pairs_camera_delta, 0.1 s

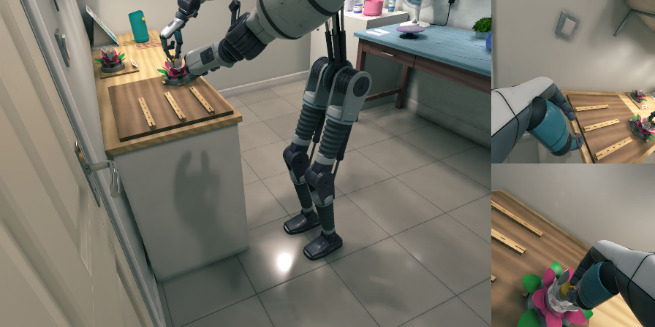R -352 -536 1642, 7 82 56, -93 26 -27, 0, tips 21 47 153, 24 78 155, 9 54 88. L -125 -285 1008, -6 2 100, 95 -30 6, 16, tips 22 -32 153, 23 -83 155, 9 -55 92. Base. Camera 1398, -7 -83 -56

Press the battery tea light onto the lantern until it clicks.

R: position x=+0 y=+6 z=+3 rotation rx=+0.0 ry=-0.1 rz=+0.1 grip=+1 thumb thumb_x=+1 thumb_y=+2 thumb_z=+0 index index_x=-1 index_y=-2 index_z=+0 middle middle_x=+0 middle_y=+0 middle_z=+0 | L: position x=+0 y=+0 z=+0 rotation rx=+0.1 ry=-0.1 rz=+0.1 grip=+1 thumb thumb_x=+0 thumb_y=+0 thumb_z=+0 index index_x=+0 index_y=+0 index_z=+1 middle middle_x=+0 middle_y=+0 middle_z=+0 | base forward=+0 left=+0 turn_left=+0.0
